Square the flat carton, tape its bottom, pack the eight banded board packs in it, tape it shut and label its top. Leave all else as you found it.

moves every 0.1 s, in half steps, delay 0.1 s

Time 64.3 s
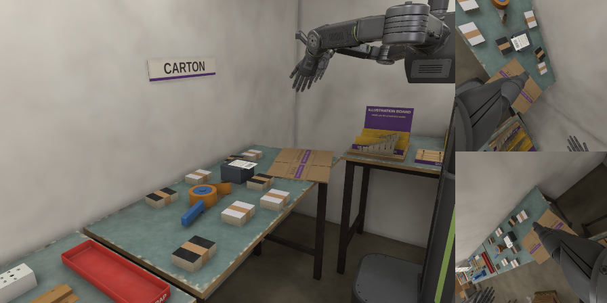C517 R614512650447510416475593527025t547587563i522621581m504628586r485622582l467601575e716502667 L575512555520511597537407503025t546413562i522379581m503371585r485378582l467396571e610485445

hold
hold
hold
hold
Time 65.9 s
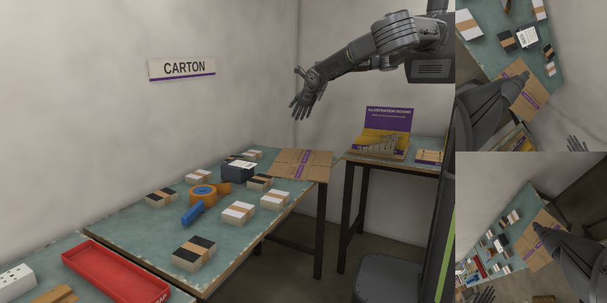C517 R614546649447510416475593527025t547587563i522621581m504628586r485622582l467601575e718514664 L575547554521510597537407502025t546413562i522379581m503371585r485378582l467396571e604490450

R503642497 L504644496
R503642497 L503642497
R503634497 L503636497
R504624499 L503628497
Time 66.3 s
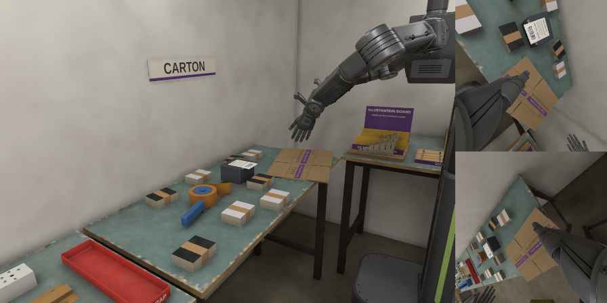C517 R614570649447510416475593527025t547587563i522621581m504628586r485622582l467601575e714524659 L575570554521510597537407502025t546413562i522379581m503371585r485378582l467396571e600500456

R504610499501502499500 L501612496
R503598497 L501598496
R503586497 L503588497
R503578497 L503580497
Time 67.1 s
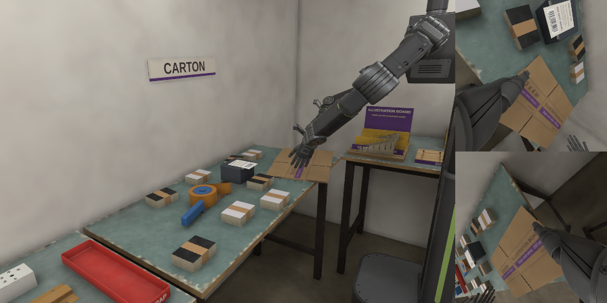C517 R614594649447511416476593527025t547587563i522621581m504628586r485622582l467601575e707536651 L575595553521511597537407502025t546413562i522379581m503371585r485378582l467396571e603520461

hold
R501524499 L501524501
R500550494 L503550503
R500568494 L503568503
R500570494 L501570501
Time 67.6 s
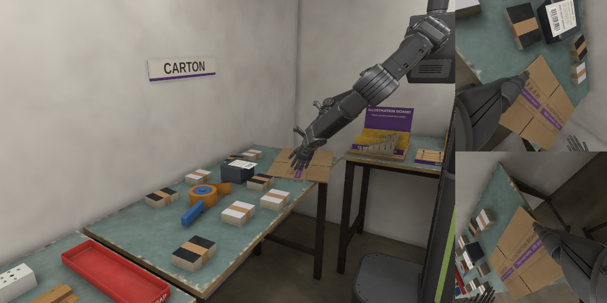C517 R614599648447511416475593527025t547587563i522621581m504628586r485622582l467601575e703538648 L575599554521511597537407502025t546413562i522379581m503371585r485378582l467396571e605525464

R501558496 L503558500
R501542496 L506544500
R501526496 L504526501
R501514493 L504514504
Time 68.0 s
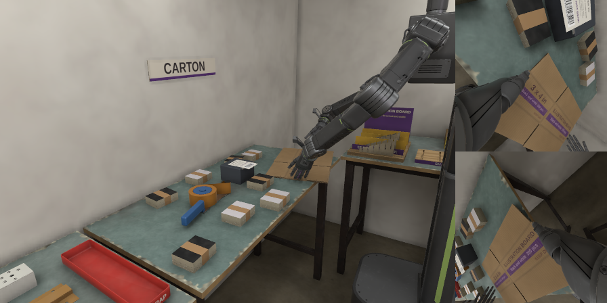C517 R614608648447511416475593527025t547587563i522621581m504628586r485622582l467601575e697541643 L575609554521511597537407502025t546413562i522379581m503371585r485378582l467396571e608532467

R498506487 L506506511
R495500482 L510502518m500499500
R492496476e504498504 L512502522
R490492473m499500500r500497503e510496507 L513502527
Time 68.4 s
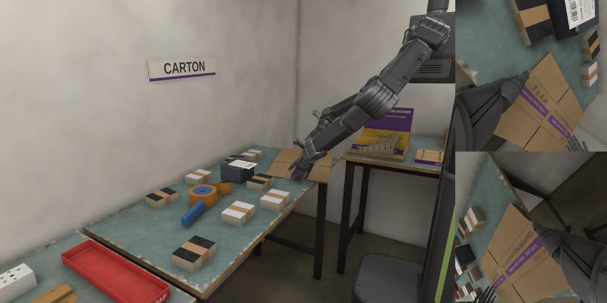C517 R613610646447511416476593528026t547587563i522621581m504630585r486623581l467601575e697542642 L576610555520512597537407503025t546413562i522379581m505372586r486378582l467396571e607532468

R488486472r500497503 L513502529m497499499
R485482469r499496504 L515502534
R484480465m499496505r499495505 L513502535r497502503
R482478464m498495506r498495506 L515504537m495501501r497504504
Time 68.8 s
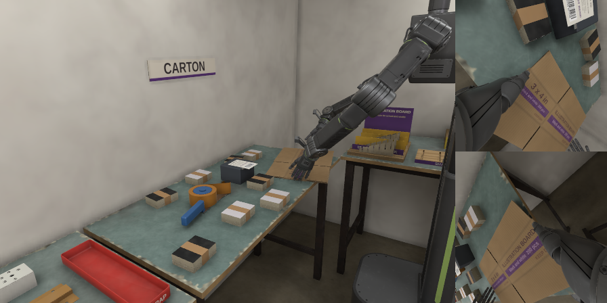C517 R613608644446514417477592531028t547587563i522621581m505634579r486626576l467601575e700540645 L577610558519515597539408507026t546413562i522379581m507368582r487375578l467396571e605530470

R484480462r498493508 L515504537r496504505
R482482464m498493510r498491510 L515504537m494503504
R484482465490498504500m498491512r498490512 Lm494504505r495505506
R485480466492498503500m498489514r498488513 Lm494506507r495506508
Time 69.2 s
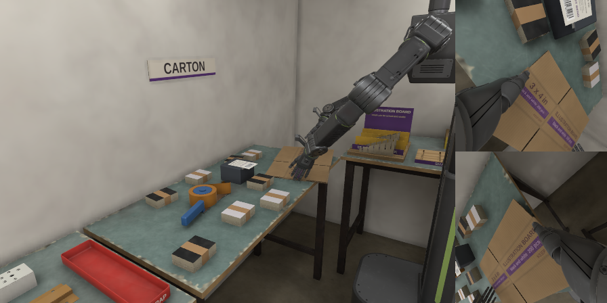C517 R612605642446517418478592533029t547587563i522621581m504637574r486629571l467601574e702539647 L576609560517517597540409509028t546413562i522379581m505365577r486372573l467396571e603529472

R487478468496496501500m498488515r497487514 L524508521m494508509r496508511
R487476465500496500500m498487517r497487514 L527510515m494509511r497510513
R488480469m498485519r497488514 Lm495510512
R491486472493498502500m498484520r498487515l500502498 Lm495511512r496512515
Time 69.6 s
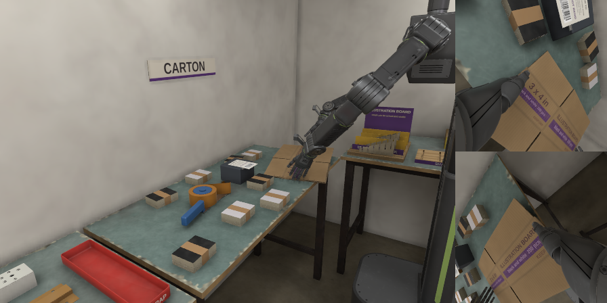C517 R611603640446522419479590538029t547587563i522621581m504637574r485629571l466601574e704537649 L576609560517517597540409509028t546413562i522379581m505366578r486372574l467396571e603529471

Rm498483520r498486516 Lm494510510r495514515
R492496476m498481521r498486517l500502498 Lm493509509r494514515
Rm498481521r498485517l500502498 Lm492509508r494514515
R491498475487496504500m498479522r498485517l500502498 Lr494514514
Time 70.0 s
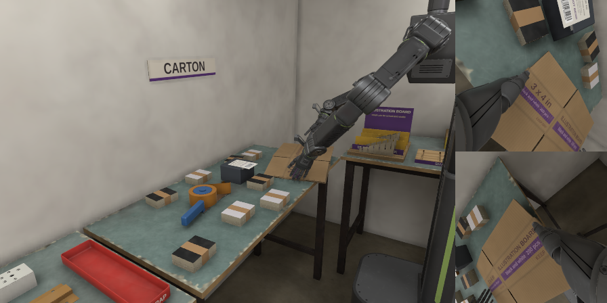C517 R611602640446524419480590540028t547587563i522621581m504635577r485627573l466603572e704536650 L576610559517518597541409509027t546413562i522379581m506367580r487374576l467396571e603529471

Rm498479522r499484517 Lm492510509r493515515
R490492468493496502500m498478522r499484518 L523504522m492510510r493516515
R485480458504496499500m498477522r499483518 L523504519m492511511r494519518
R485468449517498500500m498477522l500499501 L523504519m493511512r494520518
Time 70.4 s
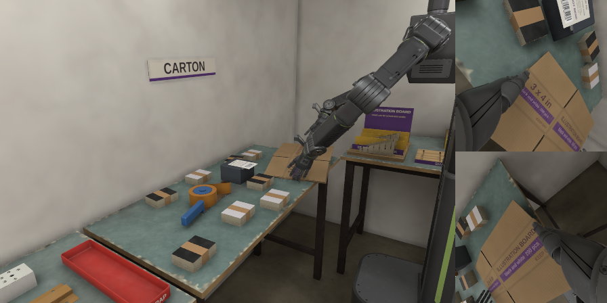C517 R610602640447527420481589542027t547587563i522621581m504633579r485626576l466605570e705534651 L576610559518518597541409509026t546413562i522379581m504368580r486374576l467396571e603529471

R486458442528498502500m498476522 L523500522m493511512r493520518
R488452438533498506500m499475521r499483517 Lm491511512r492520518
R489448437534496511500m499474521r500482516 L522496529
R487446432533494515500r500482516 L522494532m491511511r492517515
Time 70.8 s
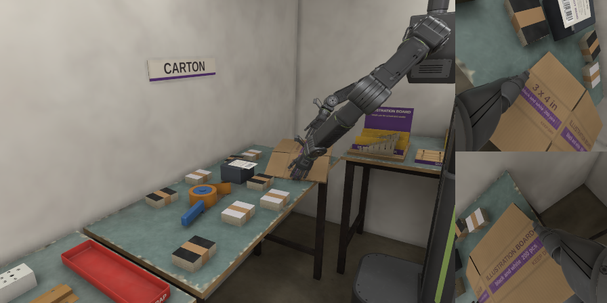C517 R609595636447545429483577562025t547587563i522621581m503628586r485621582l467604571e706527656 L576610558518518597541409509025t546413562i522379581m505371584r486377580l467396571e604529470

R483448425531492516500 L523494534m491511511r493519515
R480450425533492518500m499482511r500494505 L515494531m495510509r496515511
R480452428534492519500m500494503r501509493e486518486 L510494518m498505505r499510507
R480458425534492519500m500497501r501513490e480524481 L510494515m500504503r500506504
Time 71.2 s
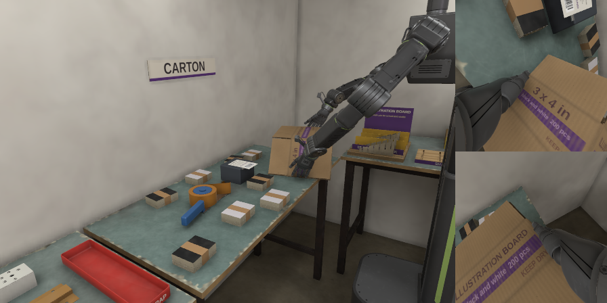C517 R606588625445556438475560576014t547587563i522621581m502607603r485606596l467604571e706529655 L578610562520513597538408505020t546413562i522379581m496381595r478392593l467396571e605532472

R479468421533492521500i500498502m501501500r501511490e473530474 L512496514m501501501r502502502
R476480421530492521500i500500499m501502499e470536468 L510496515506500497500m503497498
R477492423529490519500i500500499m501503498r500504496e467538462 L509496514510500496500m503496497r503500500
R474502420526490519500i500501499m501504497r500503496e464542457 L504496504518502493500m504495496r503498499
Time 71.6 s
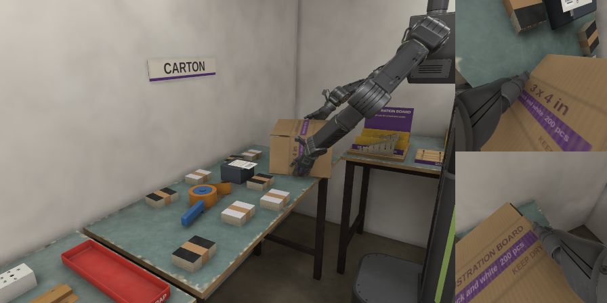C517 R602583614442561447466542584017t547587563i522620582m503612600r486619585l467604571e701534651 L579609564521511597537407503020t546413562i522379581m497381595r479392594l467396571e606534472

R476512410523490519500m501504498e461546448 L498496490528500488500m505493494r503497498
R471520400520490514500m501502498r500502498 L491496475535500487500m505493493r503497498
R467528396516494507500m501502498r499502497 L488498466539500485500r505497498
R464536399513496501500m500503498r499502497 L485500463539498485500r503497498
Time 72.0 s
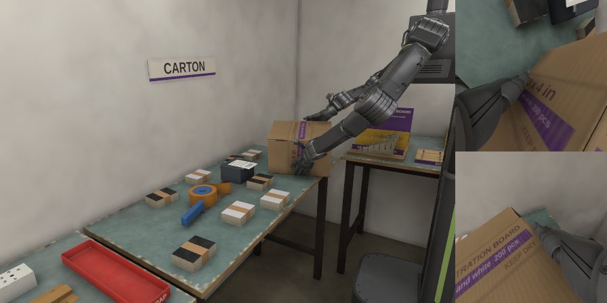C517 R598586599439563452458527587021t547587563i522621581m504621594r486621583l467604571e694542641 L579609562522496598531405489024t546413562i522379581m503373588r482386590l467396571e614542472

R464546404511498497500m500504497e438536418 L487502465539498485500r504497498
R478534437m500503497 L492500476r504497497
R498502487500500500500m500502497r500501498 L501498493507500498500r503498498
R519474538494500503500m500503496l500499501 L509494514487500507500t502501500r502498497
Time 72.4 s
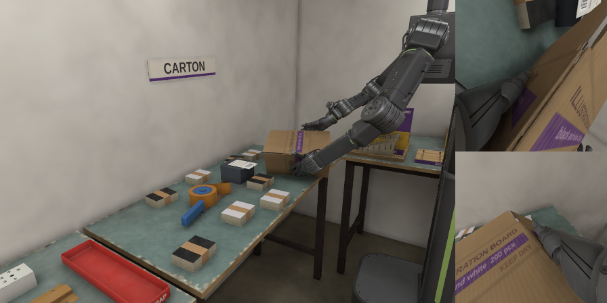C517 R592592586440566455458522588023t547587563i522621581m504626590r485621583l466604571e687546632 L576609557520476595524407472025t546413562i522379581m504372586r486381585l467396571e618547475

R535458576490500504500m500504495r501501498e548470566 L515494528472500512500r501497497e471468481
R540456591489500503500m500503496r501500500e555462575 L518494531466500515500t500499500r499498497
R537462591489502500500m500503496e552458570 L515496528466500515500t498499500r498499499
R528474572489502497500 L510498518475500512500t499499500r498499499
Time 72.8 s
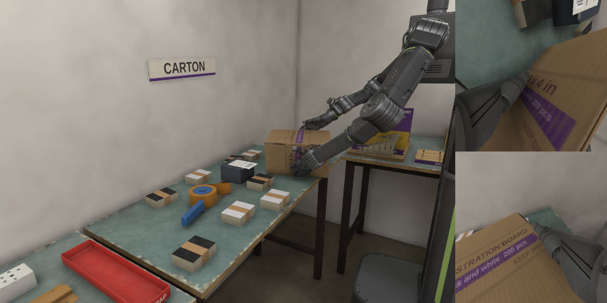C517 R597586597439563452458526587024t547587563i522621581m504627589r486619585l467603572e695541643 L578608561521491597530406485025t548413562i522379581m504371585r487378582l467396571e613541471

R516484544r499500499 L506498508485500507500r498499498
hold
hold
Rr500505494 Lr500501500
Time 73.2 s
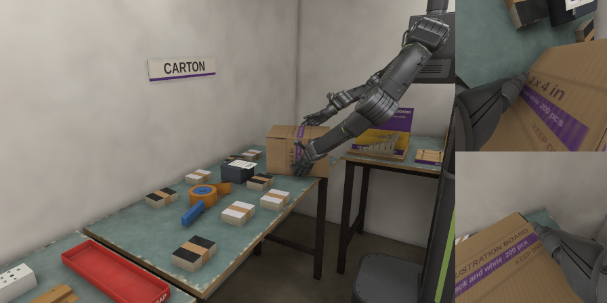C517 R600583604439562450459530586024t547587563i522621581m504627588r485617588l467603572e698538646 L579609563521501598533406494024t547412562i522379581m504371586r485378581l467396571e611538471

Lr500500501
Rr500506493
Rr500503496 Le510512501
Lr501500500e524522498
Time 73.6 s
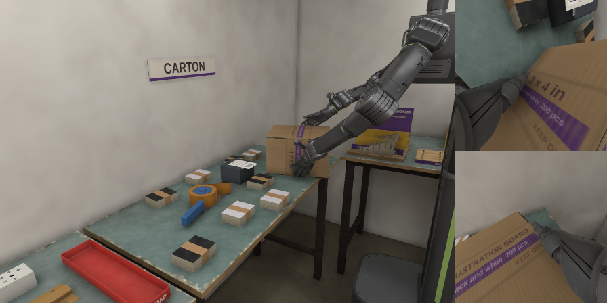C517 R600583604439562450459530586024t547587563i522621581m504627588r486620584l467603572e698538646 L579609563521501598533406494024t547412562i522379581m504371586r485378582l467396571e611538471

Rm500502496r500500499 L503498500r500499498e535532498
Rm500503496r500500499 L503498500e544538501
Rm500503495r500500499 Lr500499498e550542503
Rm500503495r500500499 Lr500499499e555546509
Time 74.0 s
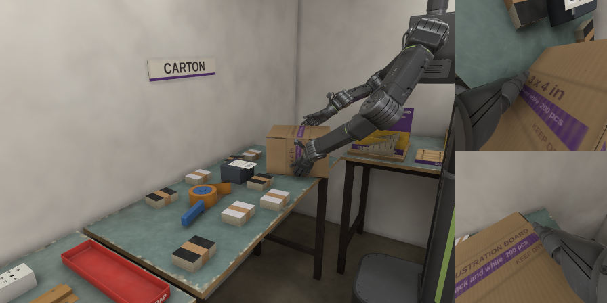C517 R600583604439562450459530586024t547587563i522621581m504627588r486618586l467603572e698538646 L579608563522501598533406493025t547412562i522379581m504371585r485379583l467396571e617544470

Rm500501498r499504495 Le561550514
Rm500501498 Lr500501500e567552523
Rm500500499r499505494 L504502499499498504500r500500499e568550524
Rm500502498 L517502503488494527500e561532503
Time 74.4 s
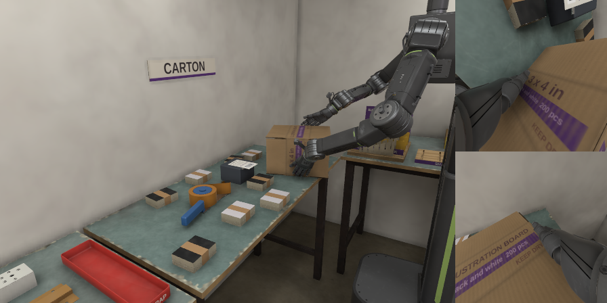C517 R600583604439562450459530586024t547587563i522621581m504627588r485619585l467603572e698538646 L579608563522501598533406493025t547412562i522379581m504371585r485379583l467396571e628552473

Rm500502497r500502497 L533500506477492553500e556516479
Rr500500499 L547492512476490577500e580522477
Rm500502497 L555482503496490599500e600522474
Rr500500499 L561476495519492618500e579512470
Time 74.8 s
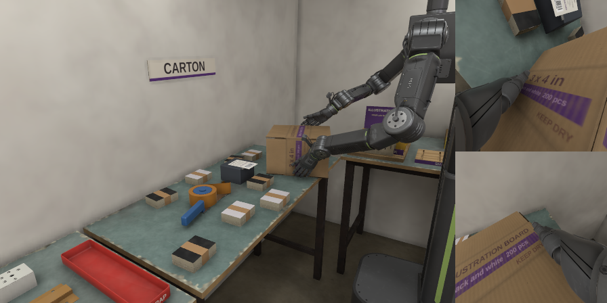C517 R600583604439562450459530586024t547587563i522621581m504627588r485619586l467603572e698538646 L584609564515518597559420506024t547412562i522379581m504371586r485379582l467396571e640555470

Rm500503496r500503496 L556484490533496627500e534502485
L551498491538498622500
Re511520486 L537502494529500589500
Re525540468
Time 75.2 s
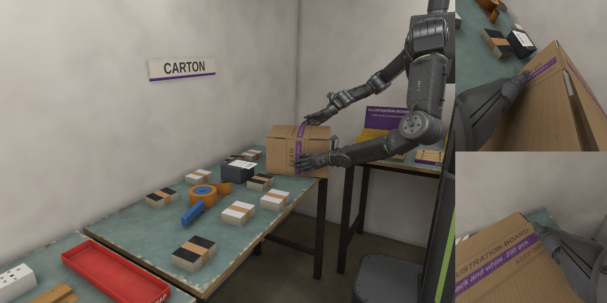C517 R600583604439562450459530586024t547587563i522621581m503628587r486619586l467603572e699539646 L591607563502508600597475500024t547412562i522379581m504371586r485378582l467396571e644557470

Rm500501499e533554454
R504498499m500501498e536558446
R509502505490494507500m500501498e546546458 L506500500
R519508521469478523500m500500499r500503496 L504500501500500503500
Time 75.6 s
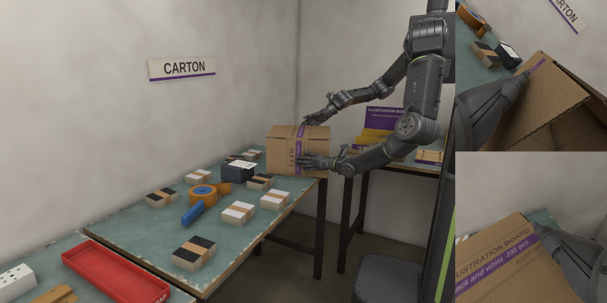C517 R600583604440562449458530586025t547587563i522621581m503628587r486619585l467603572e705547639 L593607563502504600599488499025t547412562i522379581m503371585r485378582l467396571e644557471

R529514539448464539500m500501498 L504502504501502504500
R533512549436458549500i500501499m500502497 L504502507503502506500i500502502
R535512553434458551500i500499500m500502497 L504502507m501501502
R531534546459470557500i500499500m500502497 L503502506501500504500i500502501m501502503
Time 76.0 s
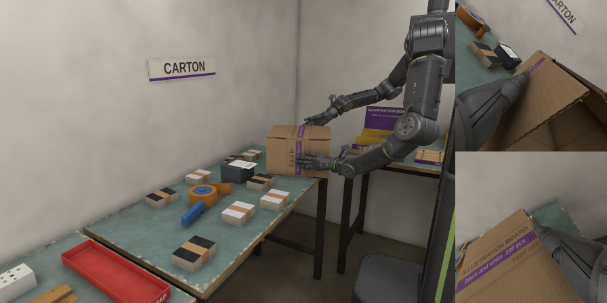C517 R604585608444532424436541565025t547587563i523622580m504628587r486620584l467603572e712540648 L594608563502503600600490498025t547412562i522378580m503370584r485378581l467396571e644558472

R528566535488484564500i500499501 Li500502501
R524584512507494565500r499502497 Li500501501
R520584494512498556500m499502497r499500500 Lm500502502
R512560481511500538500m499502496 L504498504
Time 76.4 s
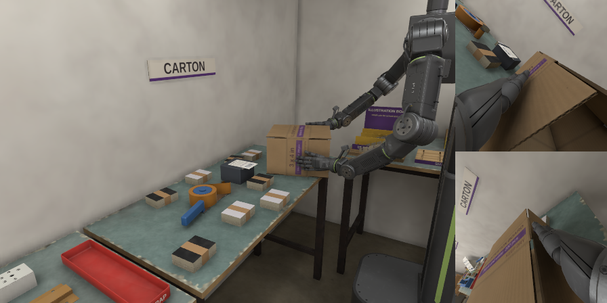C517 R607594613446506416418520554025t547587563i522621581m504628587r486620584l467603572e707545643 L594608564502503600600492499024t547412562i522380581m504371586r485378581l467396571e644558473

R504534476m499502496r500501499 L506498514
R497512475m499502496r499502498 L507496518m500501500
R495496479m499501496r498501498 L507492518499502499500m500502502r500501501
R494468483496500487500m498501496r497500499 L505466515496504487500r500501501
